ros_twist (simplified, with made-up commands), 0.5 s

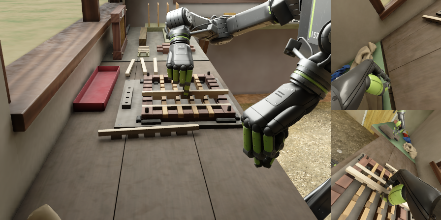R 444 -135 53, 1 2 -100, 19 98 2, 2, tips 15 35 124, 16 59 126, 6 45 63, -10 43 56, -22 42 50. L 444 357 85, -1 -1 -100, -100 -1 1, 0, tips 14 -38 123, 19 -49 125, 6 -44 68, -10 -41 60, -21 -40 55. Base. Camera 706 836 378, -19 -91 -36, -98 20 -1

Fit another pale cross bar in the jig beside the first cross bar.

right_twist: {linear: {x: -0.001, y: -0.002, z: -0.009}, angular: {x: 0.00, y: -0.01, z: 0.00}}
right_gripper: {position: 0.000}
right_thumb: {thumb_x: 0.000, thumb_y: 0.000, thumb_z: 0.000}
right_index: {index_x: 0.000, index_y: 0.000, index_z: 0.000}
right_middle: {middle_x: 0.000, middle_y: 0.000, middle_z: 0.000}
right_ring: {ring_x: 0.000, ring_y: 0.000, ring_z: 0.000}
right_little: {little_x: 0.000, little_y: 0.000, little_z: 0.000}
left_twist: {linear: {x: 0.000, y: 0.000, z: 0.000}, angular: {x: 0.00, y: 0.00, z: 0.00}}
left_gripper: {position: 0.000}
left_thumb: {thumb_x: 0.000, thumb_y: 0.000, thumb_z: 0.000}
left_index: {index_x: 0.000, index_y: 0.000, index_z: 0.000}
left_middle: {middle_x: 0.000, middle_y: 0.000, middle_z: 0.000}
left_ring: {ring_x: 0.000, ring_y: 0.000, ring_z: 0.000}
left_little: {little_x: 0.000, little_y: 0.000, little_z: 0.000}
cmd_vel: {linear: {x: 0.000, y: 0.000}, angular: {z: 0.000}}
